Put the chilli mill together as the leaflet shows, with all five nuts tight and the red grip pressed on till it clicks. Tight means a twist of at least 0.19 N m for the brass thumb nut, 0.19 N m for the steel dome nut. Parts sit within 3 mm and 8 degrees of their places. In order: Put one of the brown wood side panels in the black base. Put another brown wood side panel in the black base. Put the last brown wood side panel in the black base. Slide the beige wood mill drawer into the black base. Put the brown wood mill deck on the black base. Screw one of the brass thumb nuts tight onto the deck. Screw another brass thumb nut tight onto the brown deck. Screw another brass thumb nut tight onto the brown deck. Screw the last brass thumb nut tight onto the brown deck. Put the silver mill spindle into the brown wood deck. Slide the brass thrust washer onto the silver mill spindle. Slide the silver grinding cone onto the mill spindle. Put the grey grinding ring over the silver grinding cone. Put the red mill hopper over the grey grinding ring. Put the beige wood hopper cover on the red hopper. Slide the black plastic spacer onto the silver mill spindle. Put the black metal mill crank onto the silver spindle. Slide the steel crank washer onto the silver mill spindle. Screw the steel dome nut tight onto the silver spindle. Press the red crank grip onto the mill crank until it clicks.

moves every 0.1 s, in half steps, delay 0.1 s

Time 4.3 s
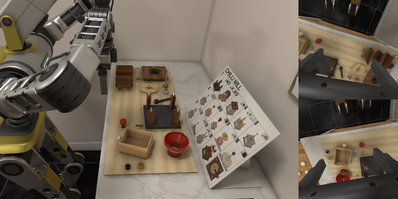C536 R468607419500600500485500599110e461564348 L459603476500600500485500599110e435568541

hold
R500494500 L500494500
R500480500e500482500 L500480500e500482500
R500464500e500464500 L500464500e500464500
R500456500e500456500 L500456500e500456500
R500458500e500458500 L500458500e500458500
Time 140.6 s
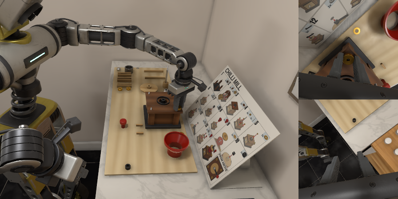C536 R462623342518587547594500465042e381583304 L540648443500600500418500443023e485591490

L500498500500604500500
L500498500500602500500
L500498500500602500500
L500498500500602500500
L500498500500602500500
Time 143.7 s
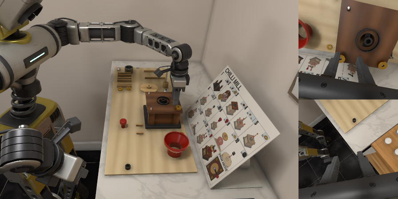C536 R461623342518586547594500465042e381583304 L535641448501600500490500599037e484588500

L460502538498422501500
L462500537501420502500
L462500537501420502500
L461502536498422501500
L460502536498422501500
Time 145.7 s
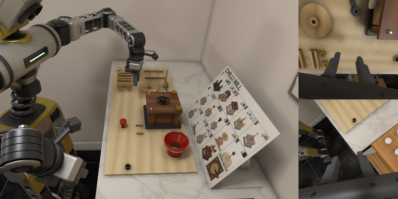C536 R462623342518586547594500465042e381582304 L492648490501600500493500400037e450590549

L461518536498422501500
L460518536501422502500
L460518538501422502500
L462518537500422500500
L462518537500424500500
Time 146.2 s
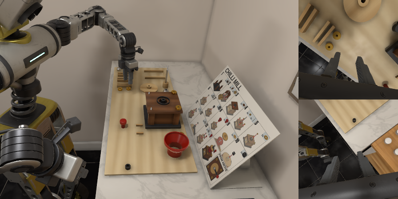C536 R461623342518586547594500465042e381582304 L481653500500600500563500422037e436589556

L463518535500426500500e448496515
L468520530500436500500e455498512
L476522524500452500500e467500509
L485520516500470500500
L492514506500484500500
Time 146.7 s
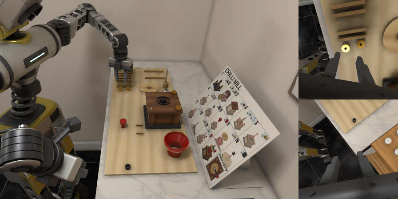C536 R461623342518586547594500465042e381583304 L472659509501600500597500474037e422588559

L496508502
hold
hold
hold
L500506500500500500497
L499516498
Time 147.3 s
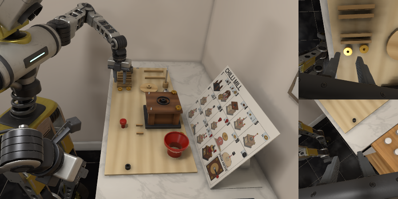C536 R461623342518587547594500465042e381583304 L471661510501600500598500481037e421588559

L499530498499498503500
L499540498
L500540500
L500534500
L500522500
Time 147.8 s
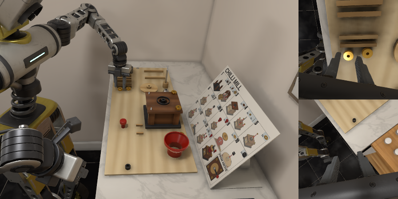C536 R462623342518587547594500465042e381583304 L471669509499600500598501482034e425588559

L500512500
hold
hold
hold
L500500500500500500466
hold
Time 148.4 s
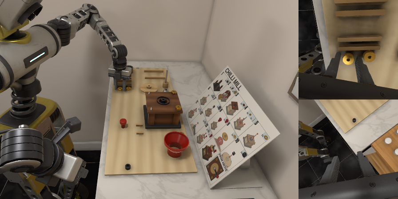C536 R461623342518586547594500465042e381583304 L471672510499600500598501482034e426589558

hold
hold
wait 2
L501492497
L502482495
L509470482
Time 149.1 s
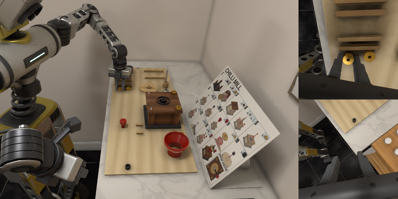C536 R461623342518587547594500465042e381583304 L471672509499600500598501482024e426589558

L522458466500502500500
L536450444500504500500
L544448424500506500500
L552450412500506500500
L557452405500504500500e610500447
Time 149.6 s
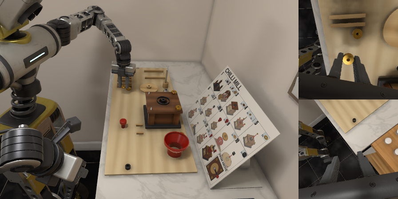C536 R461623342518587547594500465042e381583304 L477662500500600500598500480024e438590555

L558454402500506500500
L558452402500506500500
L557454403500506500500
L557454403500506500500
L557454403499506498500
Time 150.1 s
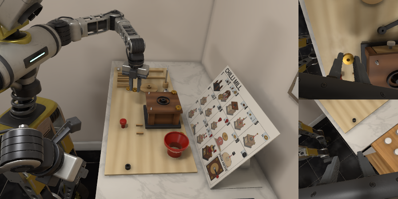C536 R461623342518587547594500465042e381583304 L494647471499600500597501474024e465589537

L557454405499506498500
L552462412e547476412
L544474424500504500500
L534488445
L523500463497502499500
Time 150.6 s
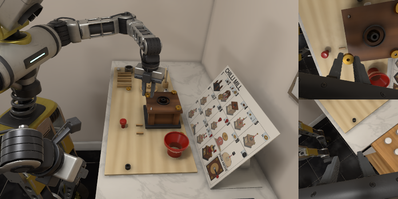C536 R461623342518587547594500465042e381583304 L508636446499600501595502470024e481584512

L512510483
L505512496
hold
hold
hold
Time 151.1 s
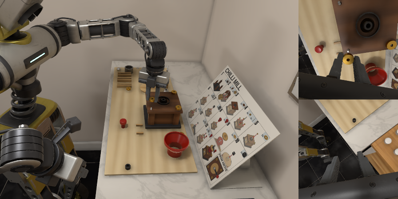C536 R462623342518587547594500465042e381583304 L511638441499600500595501469024e482585507

L498508501
L498516501
L498524501
L500530500
L500530500
